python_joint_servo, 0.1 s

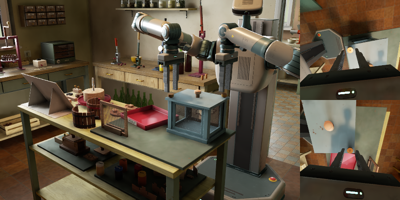R joints 118 29 -105 102 -67 85 166, 576 -115 233, 0 0 -100, 99 -13 0, 44. L joints 96 26 -69 127 109 -105 -167, 419 77 233, 0 0 -100, 100 -3 0, 44. Torso joints 539. Base. Camera 1662 681 611, -72 -62 -31, -65 76 -1
right.servo_j([2.051, 0.502, -1.828, 1.772, -1.164, 1.476, 2.895])
right.gripper.move(0.044)
left.servo_j([1.683, 0.446, -1.205, 2.208, 1.906, -1.835, -2.916])
left.gripper.move(0.044)
torso.move(0.539)
base.move(0.000, 0.000, 0.000)

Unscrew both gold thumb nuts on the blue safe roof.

right.servo_j([2.024, 0.507, -1.845, 1.798, -1.195, 1.444, 2.911])
left.servo_j([1.675, 0.461, -1.268, 2.232, 1.861, -1.785, -2.926])
base.move(0.000, 0.000, 0.001)
